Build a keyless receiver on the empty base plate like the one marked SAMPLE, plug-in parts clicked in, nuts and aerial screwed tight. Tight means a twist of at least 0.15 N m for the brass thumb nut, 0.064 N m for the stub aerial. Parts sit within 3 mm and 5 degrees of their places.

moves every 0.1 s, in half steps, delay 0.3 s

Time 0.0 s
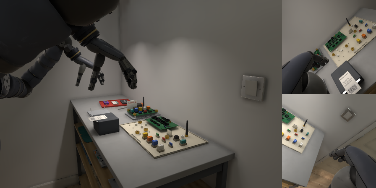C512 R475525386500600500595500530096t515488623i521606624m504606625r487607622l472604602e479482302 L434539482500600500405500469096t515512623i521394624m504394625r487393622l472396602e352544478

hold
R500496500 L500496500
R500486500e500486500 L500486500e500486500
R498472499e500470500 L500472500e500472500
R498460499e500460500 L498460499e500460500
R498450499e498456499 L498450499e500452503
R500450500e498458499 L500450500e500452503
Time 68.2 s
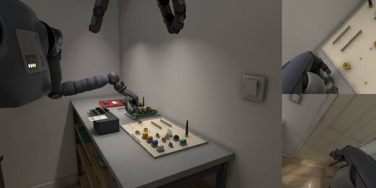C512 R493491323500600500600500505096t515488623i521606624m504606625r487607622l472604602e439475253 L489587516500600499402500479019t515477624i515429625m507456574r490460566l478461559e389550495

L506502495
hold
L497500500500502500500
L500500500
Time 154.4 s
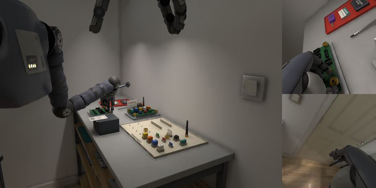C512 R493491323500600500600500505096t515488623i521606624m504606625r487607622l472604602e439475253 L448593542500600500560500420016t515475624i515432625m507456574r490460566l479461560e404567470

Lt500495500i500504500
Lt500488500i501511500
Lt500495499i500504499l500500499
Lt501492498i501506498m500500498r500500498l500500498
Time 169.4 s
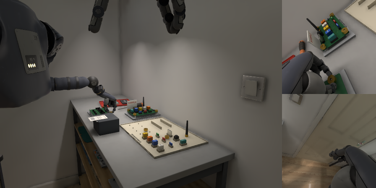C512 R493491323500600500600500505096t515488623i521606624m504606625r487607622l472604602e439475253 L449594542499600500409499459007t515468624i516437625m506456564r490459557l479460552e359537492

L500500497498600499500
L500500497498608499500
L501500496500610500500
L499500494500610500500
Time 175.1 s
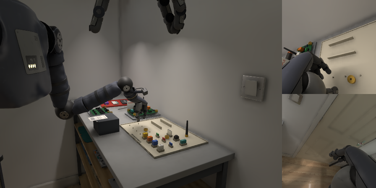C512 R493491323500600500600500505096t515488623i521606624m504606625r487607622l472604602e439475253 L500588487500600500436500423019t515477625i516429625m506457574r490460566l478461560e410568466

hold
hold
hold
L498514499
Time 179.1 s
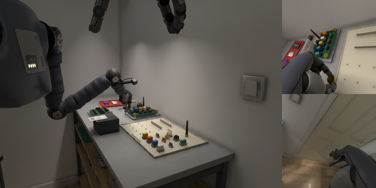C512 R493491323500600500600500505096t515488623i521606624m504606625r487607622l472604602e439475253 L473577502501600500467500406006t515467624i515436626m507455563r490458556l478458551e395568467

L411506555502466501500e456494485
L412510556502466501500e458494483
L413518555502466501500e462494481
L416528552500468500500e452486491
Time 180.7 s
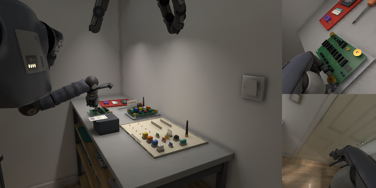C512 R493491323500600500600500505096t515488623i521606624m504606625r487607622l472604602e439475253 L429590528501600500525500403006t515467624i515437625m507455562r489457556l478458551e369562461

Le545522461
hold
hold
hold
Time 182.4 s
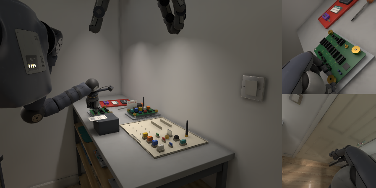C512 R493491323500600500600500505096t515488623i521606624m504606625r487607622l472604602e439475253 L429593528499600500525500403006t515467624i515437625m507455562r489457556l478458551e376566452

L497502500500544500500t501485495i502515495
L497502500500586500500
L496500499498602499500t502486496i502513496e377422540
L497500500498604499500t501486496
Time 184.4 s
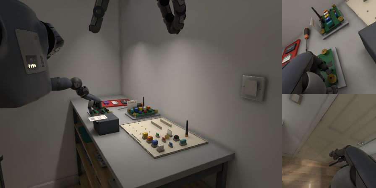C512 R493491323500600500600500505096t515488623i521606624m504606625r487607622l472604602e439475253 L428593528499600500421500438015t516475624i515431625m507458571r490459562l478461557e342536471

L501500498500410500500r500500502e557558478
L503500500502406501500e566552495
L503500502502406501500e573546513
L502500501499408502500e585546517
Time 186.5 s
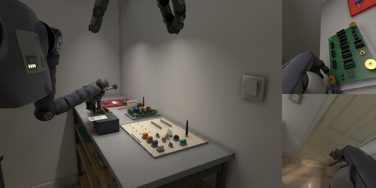C512 R493491323500600500600500505096t515488623i521606624m504606625r487607622l472604602e439475253 L429593528499600500569500427007t515469624i515438626m506456573r490459564l478461558e385568462

L498500499500586500500m500500497l500500498
L497498500498606499500m500500497r500499497l500500498e369440504
L497500500500610497500
L498500499500610497500m500500497r500499497l500499498e375402529
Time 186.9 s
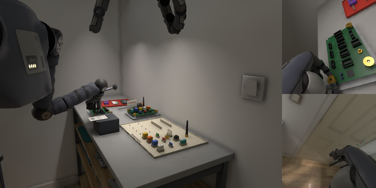C512 R493491323500600500600500505096t515488623i521606624m504606625r487607622l472604602e439475253 L429594528499600500557501418006t515469624i515438625m506456570r490459561l479460556e380566462

L498498499498610499500
L498500499498610499500t499488497m500500497r500499498l500499498
L497498500500602497500t499492498i502511497
L497498500500562497500t500497499i501504499m500500501r500500501l500500501
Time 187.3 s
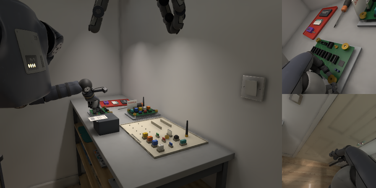C512 R493491323500600500600500505096t515488623i521606624m504606625r487607622l472604602e439475253 L429593528499600500469500405006t517468624i515437626m506456566r490458558l478459553e347543468

L498498499501522498500t500501500i500500499
L498498499500504500500t500503500i499499500e498498499
L498498499t500504500i500498500
Lt500505500i500497500
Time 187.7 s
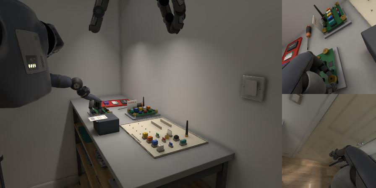C512 R493491323500600500600500505096t515488623i521606624m504606625r487607622l472604602e439475253 L428593528499600500422500438006t517467624i515436626m506456564r490458557l478459552e339524480

Lt500503500
hold
Lt500501500i500499500m500500502r500500502l500500502
Lt499501500
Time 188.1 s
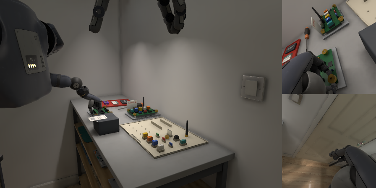C512 R493491323500600500600500505096t515488623i521606624m504606625r487607622l472604602e439475253 L428593528499600500421500439013t516472624i515432626m506456566r490458558l478459553e339523480

L500498500500498500500t499502500m500500502r500503504l501502503
L500490500500484500500m500500502r500502504l501501504e503536472
L502484501500468500500m500500502l500500502e513576442
L501490498500444500500m500500502r500500502l500500502e536608422
L501496498500422500500m500500502r500500502
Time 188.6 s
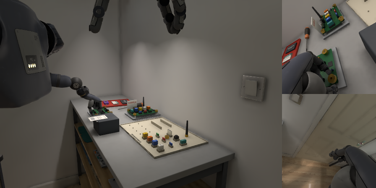C512 R493491323500600500600500505096t515488623i521606624m504606625r487607622l472604602e439475253 L428593528499600500421500438015t516474624i515431626m506456567r490459561l478460555e339524480

L501500498502412501500m500500502r500500502l501501502
L503500500502410501500m500500502e583584467
L503500500500408500500m500500502
L500502503500408500500m500500502e603566493
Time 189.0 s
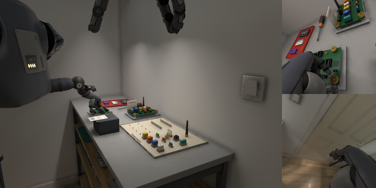C512 R493491323500600500600500505096t515488623i521606624m504606625r487607622l472604602e439475253 L428591528500600499452500412016t516475624i515431626m506456570r490460564l478460558e347544465

L502502501500408503500m500500502
L502500501500410503500m500500502
L503508500500430503500
L503518500500454503500e555512504
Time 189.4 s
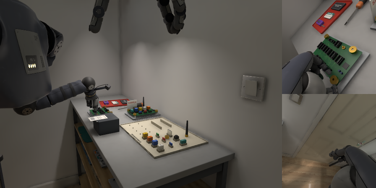C512 R493491323500600500600500505096t515488623i521606624m504606625r487607622l472604602e439475253 L428591528501600500527500404016t516475624i515431626m506457572r490460565l479461559e373564460

L500514500499476502500
hold
L499500502500498500500
Lt499498500i500505499
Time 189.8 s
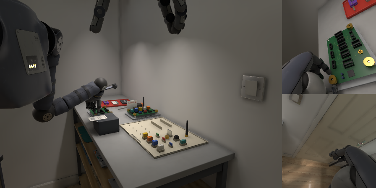C512 R493491323500600500600500505096t515488623i521606624m504606625r487607622l472604602e439475253 L429593528500600500568500426016t516475624i515431626m506457574r490460565l479461559e386568460

Lt500490501i501512500
Lt500489501
Lt500498499i500503499
Lt501497498i501506497m500500499r500499499l500500499
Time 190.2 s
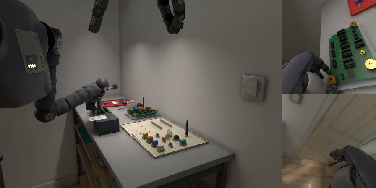C512 R493491323500600500600500505096t515488623i521606624m504606625r487607622l472604602e439475253 L429593528500600500569500428015t515474624i515432626m506457574r490460565l479461559e387568460

Lt501492496i502510496m500500497r500500497l500500497
L500500500500506500500t501489496i502511496l501500497
L500498500500542500500t501488496i502512496m500500497r500500497
L500498500500584500500m500500497r500500497l501499498e396466499
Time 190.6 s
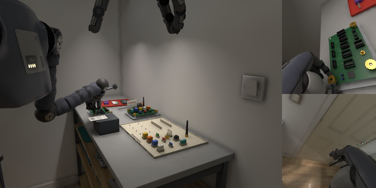C512 R493491323500600500600500505096t515488623i521606624m504606625r487607622l472604602e439475253 L429594528500600500569500428007t515470624i516438625m506456573r490460565l479461559e387568460

L497498500500606500500t501489497m500500497l500500498
L497498500500610497500m500500497r500500497l500500498
L498498499500610497500t500489497m500500497l500500498e373410529
L498498499500610500500m500500497r500499497l500499498
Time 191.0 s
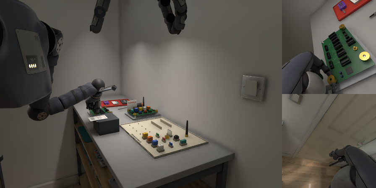C512 R493491323500600500600500505096t515488623i521606624m504606625r487607622l472604602e439475253 L429594528499600500533500406006t516468623i516438625m506456569r490460561l479460555e368562460

L498498499498610499500
L498498499500604497500t499493498i501511497m500500498
L497496500500566497500t500497499i500504499m500500501r500500501
L497496500498524499500t500501500i501500500r500501501l500501501
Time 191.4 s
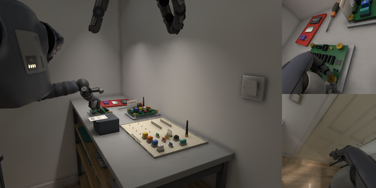C512 R493491323500600500600500505096t515488623i521606624m504606625r487607622l472604602e439475253 L428594528498600500461500408006t517467623i516437625m507456566r490460559l479460553e349546466

Lt501503500i501499500e499496502
Lt500504500i500498500
hold
Li500499499
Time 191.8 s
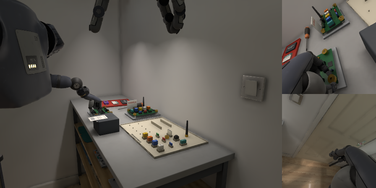C512 R493491323500600500600500505096t515488623i521606624m504606625r487607622l472604602e439475253 L428593528499600500421499439007t516468623i515435626m507456566r491460558l479460553e340526479

hold
hold
L501492498500486500500r500500501e505532474
L501484498501470498500t500502501m500500504r500500503l500500503e517570445
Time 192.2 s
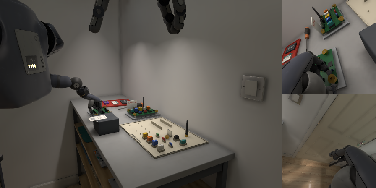C512 R493491323500600500600500505096t515488623i521606624m504606625r487607622l472604602e439475253 L428593528499600500421499439012t516471623i516433625m507456566r491460559l478461553e340526478

L501488498500444500500t499502501i499499501m500500506e541604423
L500496500500420500500t499502501m500500506l501501503e566616422
L503500500502410501500m500500502r500500502l501501502e575596447
L503500500500408503500t499501500m500500502r500500502l500500502e574570481
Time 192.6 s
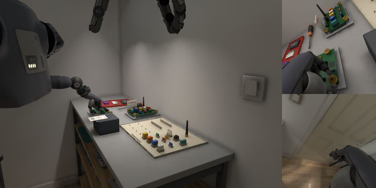C512 R493491323500600500600500505096t515488623i521606624m504606625r487607622l472604602e439475253 L428591528500600500432500427013t516473624i516433625m507456569r491461560l478461555e344540468

L502500501500408500500r500500502l500500502e578556504
L502500501500408500500r500500502
L502500501500408503500l500500501e606554502
L503500500500410503500r499500502
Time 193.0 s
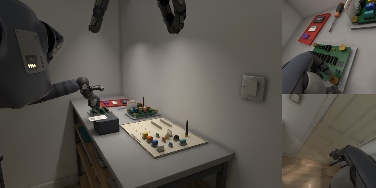C512 R493491323500600500600500505096t515488623i521606624m504606625r487607622l472604602e439475253 L429591528500600500493500400015t515474625i515431626m507457573r491461563l479461558e360557461

L502508501500430503500r499499501
L502518501499452502500r500499501
L500514500499476502500
L499504502502492501500
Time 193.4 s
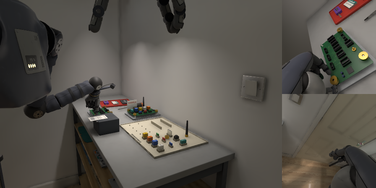C512 R493491323500600500600500505096t515488623i521606624m504606625r487607622l472604602e439475253 L429591528501600500551500414015t515475624i515431626m507457574r490461565l478462559e378565461

hold
Lt500496500i500505500
Lt500489500i500507500
Li500507500
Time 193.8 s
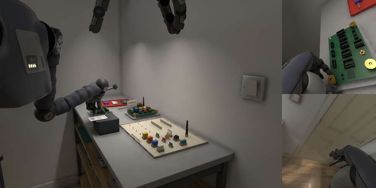C512 R493491323500600500600500505096t515488623i521606624m504606625r487607622l472604602e439475253 L429593528500600500569500428015t515475624i515431626m507457574r490460566l478461559e386568461

L500500500t500495500i501508500
Lt501497498i501506498
Lt501492497i502511496m500500498r500500498l501499498
Lt501486495i502514494m500500497r500500497
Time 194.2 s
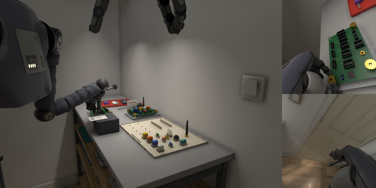C512 R493491323500600500600500505096t515488623i521606624m504606625r487607622l472604602e439475253 L429593528500600500569501428007t515469625i515436626m507457574r490460566l478461559e386568461

Li502513496m500500497l501499497
Lm500500497r500500497
Lt501487496m500500497r500500497l500500498
Lm500500497l500500498
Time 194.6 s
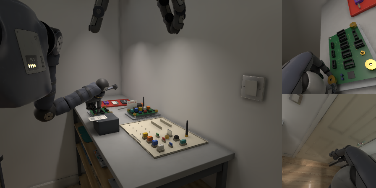C512 R493491323500600500600500505096t515488623i521606624m504606625r487607622l472604602e439475253 L429594528500600500569501428006t515469624i515439625m507456571r490460564l479461557e386568461

L500500500500502500500m500500497r500500497l500500498
L500500500498512499500
L500500500498524499500m500500497r499500497l500499498e468490503
L500500500500530500500
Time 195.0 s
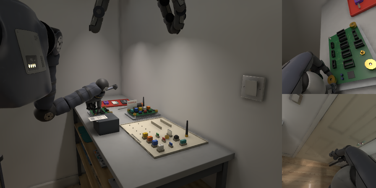C512 R493491323500600500600500505096t515488623i521606624m504606625r487607622l472604602e439475253 L429593528500600500569501428006t515468624i515438626m507456568r491460561l479460555e386568461

L500500500500532500500m500500497r500499498l500499498
L500498500500532500500
L500500500500534500500
L500500500498556499500i502514495m499499499r499499499l500499499
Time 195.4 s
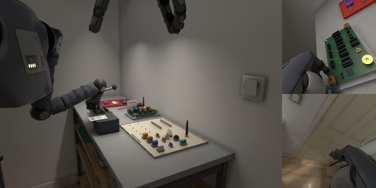C512 R493491323500600500600500505096t515488623i521606624m504606625r487607622l472604602e439475253 L429594528500600500555500416006t515468624i515438626m507456565r490460558l478459552e378566461

L500500500498580499500e402448511
L500500500501592498500
L500498500500594497500r500498499
L500498500498594499500e408402546
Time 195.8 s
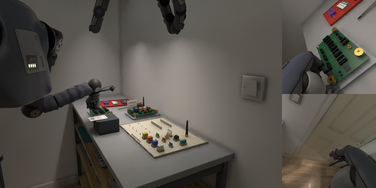C512 R493491323500600500600500505096t515488623i521606624m504606625r487607622l472604602e439475253 L429594528499600499520500402006t515468624i515438626m506456563r490459556l478458551e364559462

L501500498498588499500t501490498i502511497r500499500e430412542
L501498498500556497500t500496499i500504499r500501500e468456516
L500496500t500501500i500499500e494498491
L500490500501490498500t500502500i500498500r500501500e515532471
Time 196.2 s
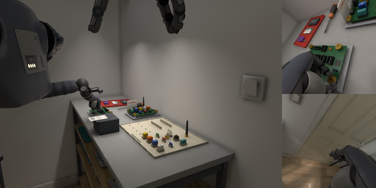C512 R493491323500600500600500505096t515488623i521606624m504606625r487607622l472604602e439475253 L429594528499600500451499413006t515468624i515438626m506455563r490457556l478458551e345540470

L499484502500470500500t500503500i500497500e529550465
L499488502499440502500t500504500i500496500e550568460
L499496502499414502500m500500502r500501504l500501501e574576466
L500500500502402501500t500503500m500501507l501502505e586570482
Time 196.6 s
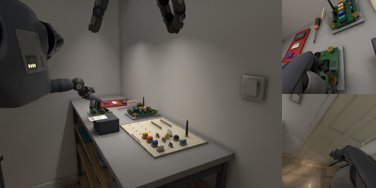C512 R493491323500600500600500505096t515488623i521606624m504606625r487607622l472604602e439475253 L429592528500600500443500418010t515470624i515436626m506455563r490458556l478458551e347545465

L500500500502398501500m500500507r500501507l500502504
L500500500500398503500m500501507l501502506e615562497
L500502500499402502500m500500505r500500504
L502510501500422503500m500501504r500500502l501500504
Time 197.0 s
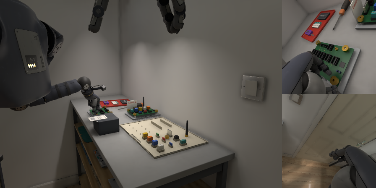C512 R493491323500600500600500505096t515488623i521606624m504606625r487607622l472604602e439475253 L429591528500600499494499400015t515474624i515432626m506456565r490459559l478459552e359556460

L500518500500448503500m500500502r500500502l500500502
L500512500499474502500m500500501
L498504499500492500500r500500501
hold
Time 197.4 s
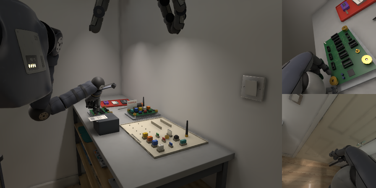C512 R493491323500600500600500505096t515488623i521606624m504606625r487607622l472604602e439475253 L429592528501600500559499419015t515474624i515431626m506457573r490459564l479461558e383567459

Lt500497500i500505500m500500501
Lt500489500i500507500
Li500507500
Lt501500500i500507500
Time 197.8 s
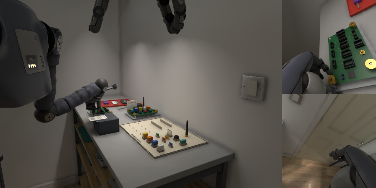C512 R493491323500600500600500505096t515488623i521606624m504606625r487607622l472604602e439475253 L428594528500600500568500427015t515474624i515432626m506457574r490460566l478461559e387568459

Lt501497498i501506498
Lt501491497i502510496m500500498r500500498l501499498
Lt501485496i502513495m500500497r500500497
Lt501485496m500500497l501500497
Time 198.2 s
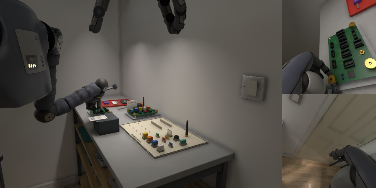C512 R493491323500600500600500505096t515488623i521606624m504606625r487607622l472604602e439475253 L429593528500600500568500427008t514470625i515437627m506457574r490460566l478461559e387568459

L502498501500504500500m500500497r500500497l500500497e490498507
L500500503500536500500m500500497r500500497e454488505
L500500503500572500500m500500497r500500497l500500498e404468508
L499498502500588500500m500500497r500500497l501499498e382450513
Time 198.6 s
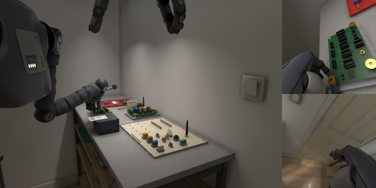C512 R493491323500600500600500505096t515488623i521606624m504606625r487607622l472604602e439475253 L429594528500600500568500426007t515470624i515439625m506457572r490460563l479461557e386568460

L499498502500592500500
L500500500500594497500t502487496m500500497r500499497l500499498e391428518
L500500500500594497500
L500498500500594497500t501486496m500500497l500499498
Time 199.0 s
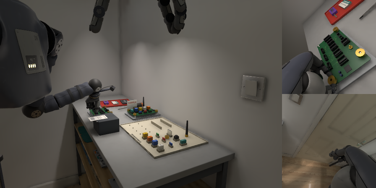C512 R493491323500600500600500505096t515488623i521606624m504606625r487607622l472604602e439475253 L429594528499600500530500404007t514470624i515439625m506456568r490460560l479460554e370562461

L500498500500588497500t501489497i502510497e433414539
L500498500501556498500t500496499i500504499m500499500l500500501e468456516
L500496500t500501500i500500499m500500502r500500501e496498492
L500488500500490500500t500502500i500499500e516532472
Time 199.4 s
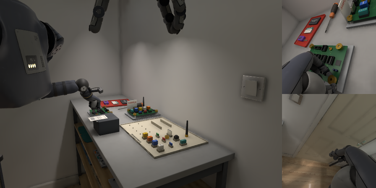C512 R493491323500600500600500505096t515488623i521606624m504606625r487607622l472604602e439475253 L429594529499600500460499408007t515469624i515438626m507456565r490459557l479459552e348545467

L500482500498470499500t500503500i500498500e529548465
L501488498500442500500t500504500i500496500e549566462
L498498499500416500500i500495500m500500502r500500502l500500502e573576467
L500500500500402500500m500502504r500500504e585570484
